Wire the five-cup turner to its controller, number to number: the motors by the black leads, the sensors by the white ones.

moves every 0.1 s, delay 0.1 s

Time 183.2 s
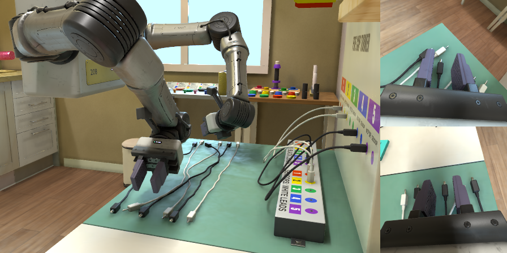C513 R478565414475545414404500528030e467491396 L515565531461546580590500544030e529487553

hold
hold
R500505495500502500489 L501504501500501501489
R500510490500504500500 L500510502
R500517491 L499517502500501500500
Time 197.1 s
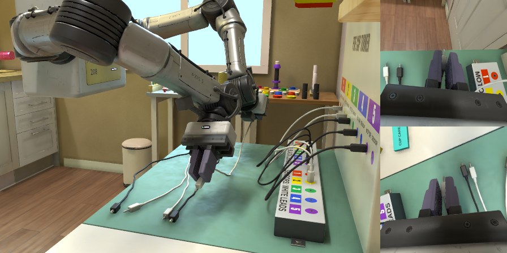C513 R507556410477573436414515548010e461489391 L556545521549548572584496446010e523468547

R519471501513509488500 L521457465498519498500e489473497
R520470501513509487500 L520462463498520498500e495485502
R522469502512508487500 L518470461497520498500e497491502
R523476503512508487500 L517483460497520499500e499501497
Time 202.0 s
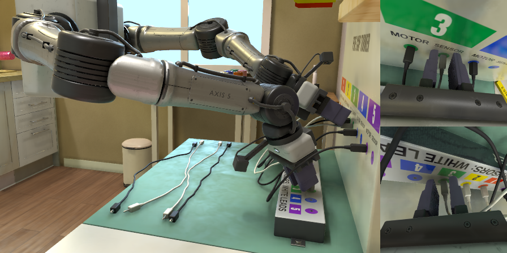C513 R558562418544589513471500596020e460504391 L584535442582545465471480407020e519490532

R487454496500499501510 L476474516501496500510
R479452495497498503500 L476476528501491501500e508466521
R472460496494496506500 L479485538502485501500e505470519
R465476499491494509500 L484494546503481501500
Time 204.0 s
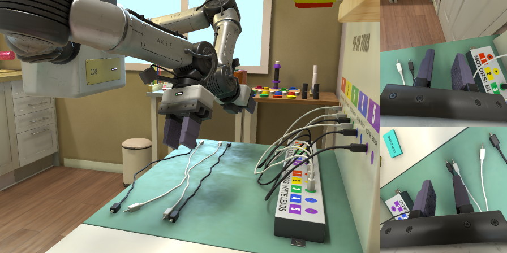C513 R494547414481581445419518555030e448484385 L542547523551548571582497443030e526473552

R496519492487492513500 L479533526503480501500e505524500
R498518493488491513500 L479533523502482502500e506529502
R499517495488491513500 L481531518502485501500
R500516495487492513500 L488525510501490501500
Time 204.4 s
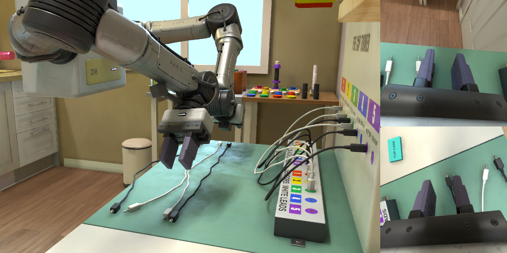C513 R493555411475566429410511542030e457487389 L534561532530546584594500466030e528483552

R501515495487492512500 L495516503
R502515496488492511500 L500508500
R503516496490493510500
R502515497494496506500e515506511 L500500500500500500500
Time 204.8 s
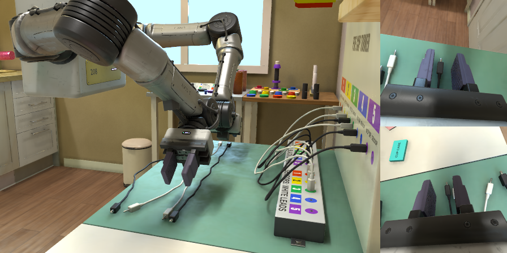C513 R494561409474549417405503531030e464490394 L532565533527546585595500470030e529487552

R501513499498498503500e508504506
R500508500 L500500499
R499504500500500500500
hold
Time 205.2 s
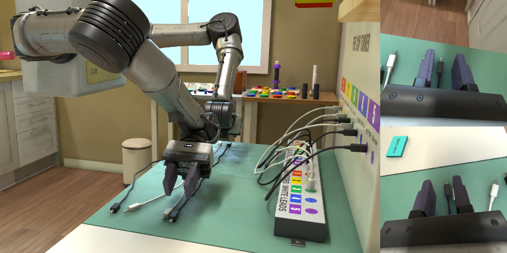C513 R494565409474545415404500529030e468493397 L532565533527546585595500470030e529488552

hold
R503502503500500500489 L501502501500500500489
R505505506 L501506502
R506509508 L501511502
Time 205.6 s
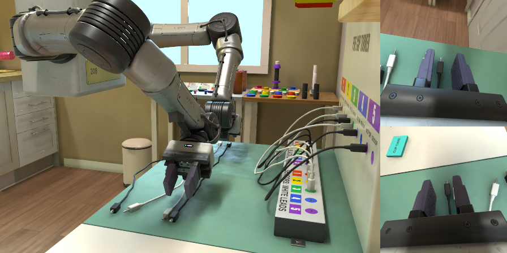C513 R495566410474545415404500529030e470494398 L532566533527546585595500470028e529488552

R506513507 L501515501
R504516505 L500517500
R501517502 L499516500
R500513500 L500512500
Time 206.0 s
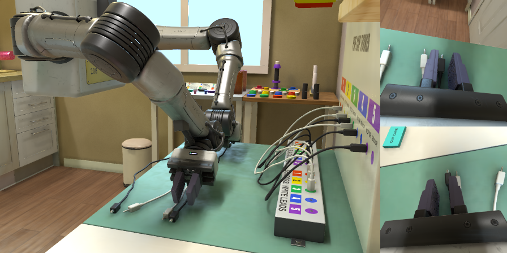C513 R497572412474545415404500529019e473499401 L533573533527545585595500470019e528493551

R500508500500500500503 L500507500
R497503501
R494501501 L500501500
R494500498
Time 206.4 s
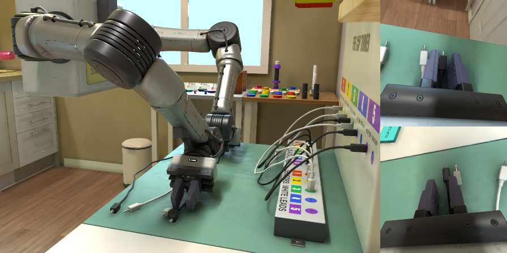C513 R496574412474545415404500529019e473500401 L533574534527545585595500470019e528495550

R497500495
R497500489
R495500484
R495501486
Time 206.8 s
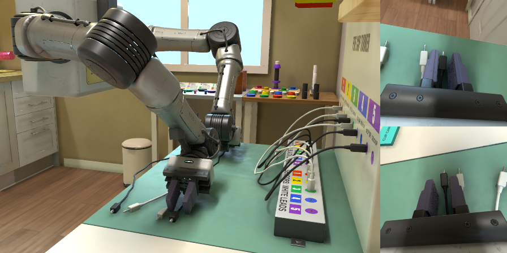C513 R494574409474545415404500529022e471500399 L533574534527545585595500470019e528495550

R497502491
hold
hold
R499501499500499500478 L500501500500500500481
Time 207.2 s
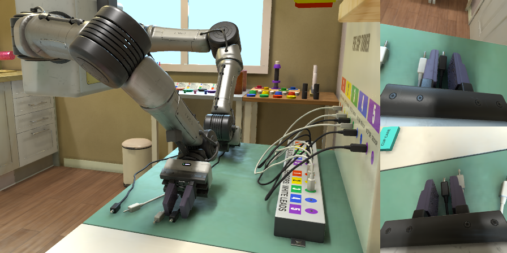C513 R493574406474545415404500529022e469499397 L533574534527545585595500470019e528495550

hold
hold
hold
hold
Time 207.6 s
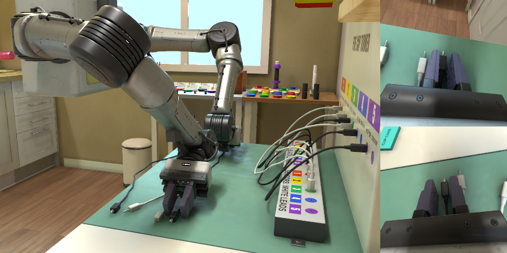C513 R493574406475545414404500528022e468499397 L533574533527545585595500470012e528495550

hold
hold
hold
R499501499
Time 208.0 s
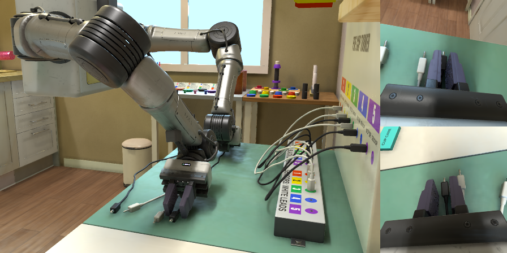C513 R494574406475545414404500528012e468499397 L533574533527545585595500470011e528495550

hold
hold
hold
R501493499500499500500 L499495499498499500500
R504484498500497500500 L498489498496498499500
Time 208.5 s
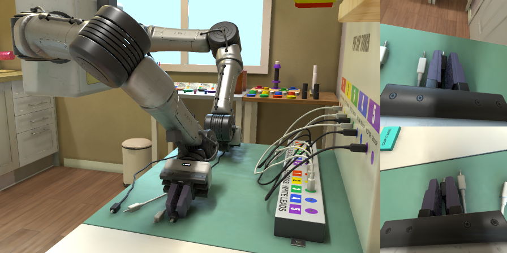C513 R494574406475545414404500528011e468498397 L532574533526546585596500470011e528494551

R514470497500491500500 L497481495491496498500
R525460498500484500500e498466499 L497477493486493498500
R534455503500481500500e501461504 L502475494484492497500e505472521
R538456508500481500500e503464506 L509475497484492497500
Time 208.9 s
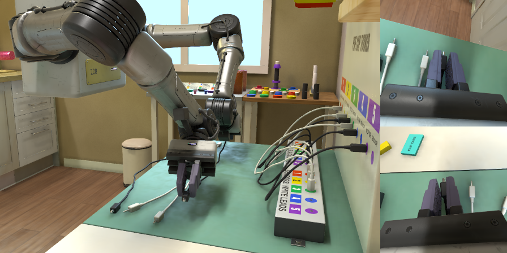C513 R501561405489545412401500512012e467490396 L531567531522557579597493478011e530488555

R541457513500482500500e505467509 L514475499484492497500
R541459515500483500500e507470513 L517476501484492498500
R541460518500483500500 L518475500485493497500
R540460519500483500500 L519474499485493497500
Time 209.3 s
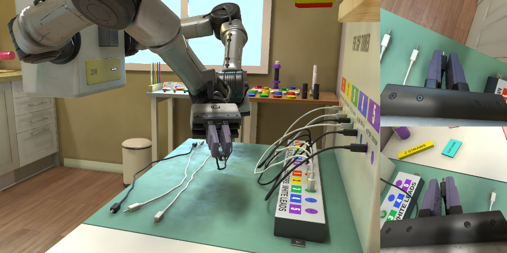C513 R517543411512546412401500486011e469476400 L537556531517573566599486491011e531478567

R541461521500483500500 L520474497485493497500
R542464523500482499500 L521473497484492497500
R543474527500481499500 L523474496483492497500
R544485529500480500500 L524479495482492497500
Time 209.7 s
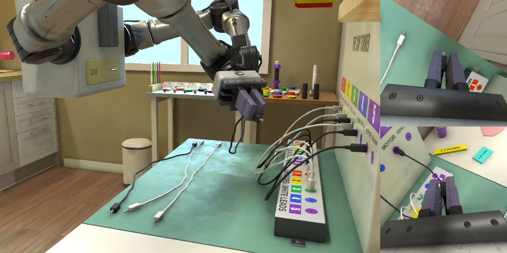C513 R537527421537545419409500458011e472464407 L547544529514587547598480508011e531470582

R544494532500480500500e514506512 L525490493482492497500
R543498533500479500500e515511511 L526500493482491497500
R541501535500479500500e515507514 L527505492483492497500
R540501536500479500500 L529505492482492496500
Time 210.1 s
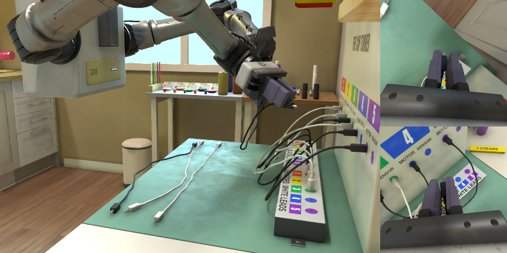C513 R555525435559545433425500434011e479466413 L558542526513596525595481525011e531472590

R539502539500480500500 L530505492482492496500
R537501539500480499500 L530503492482491496500e501512513
R531501537501480499500 L531501492482491497500e501511510
R525501534501479500500 L531500491481492497500e501512510
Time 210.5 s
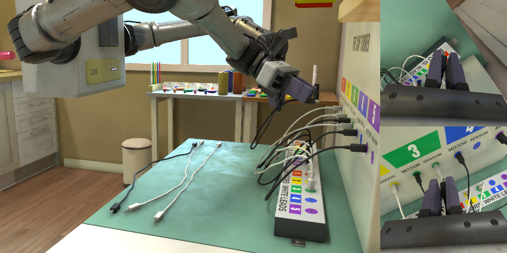C513 R570525451576545453447500415011e484468420 L571543523517599501590484542011e531478595

R518501530500480500500 L531503490482492496500e501514508
R511501525500482500500 L530508488482491496500e502518504
R505502515501488500500 L524519482482492496500e502523501
R502501506 L518529477482492497500e503527495
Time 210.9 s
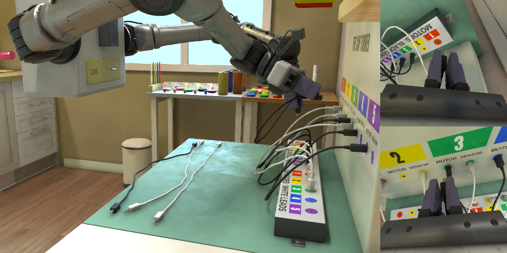C513 R576525461585545471468500405011e486469421 L582545519522596481584492554011e532482597

L510534473485493497500
R500500500500500500500 L505532472489495498500
L498523469494497499500
L493513467
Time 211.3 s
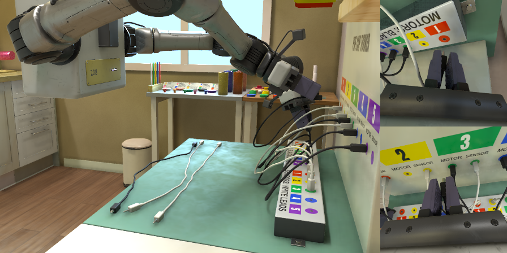C513 R576525462585545473470500405011e485469421 L587558508527590465579500562011e533493593

L492505472
L493502481
L496501491
hold
